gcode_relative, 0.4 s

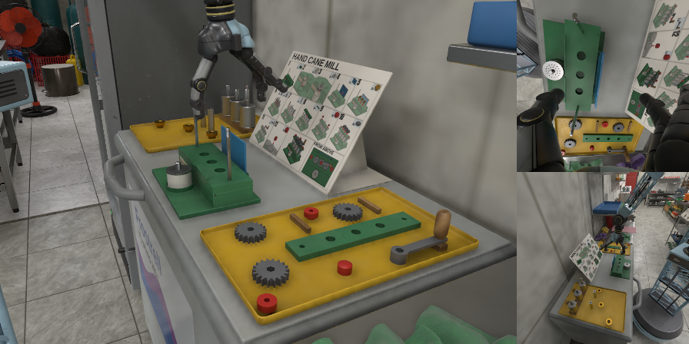R 390 -458 1060, 10 -6 -99, 73 -67 11, 135, tips 0 -81 177, 30 125 156, 0 77 178, -30 121 160. Base. Camera -493 -784 1286, 88 26 -39, 28 -96 0

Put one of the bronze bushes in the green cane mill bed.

G91 G1 X70.4 Y58.1 Z20.6 A0.9 B1.2 C18.0 S108.5
M100 (thumb) 0.0 7.1 -0.8
M100 (middle) 0.0 -14.5 -0.2
